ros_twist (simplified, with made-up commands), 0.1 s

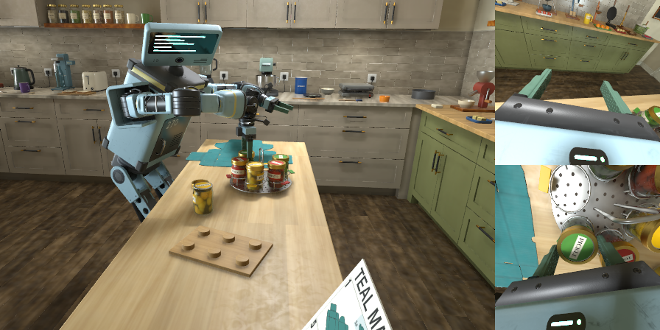R 498 -86 115, 0 0 -100, 60 -80 0, 71. L 586 280 250, 96 2 -27, 2 -100 -1, 94. Base. Camera 1001 -1453 553, -32 89 -32, 94 35 1

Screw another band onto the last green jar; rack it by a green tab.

right_twist: {linear: {x: 0.000, y: 0.000, z: 0.000}, angular: {x: 0.00, y: 0.00, z: 0.00}}
right_gripper: {position: 0.058}
left_twist: {linear: {x: 0.000, y: 0.000, z: 0.000}, angular: {x: 0.00, y: 0.00, z: 0.00}}
left_gripper: {position: 0.094}
cmd_vel: {linear: {x: 0.000, y: 0.000}, angular: {z: 0.00}}
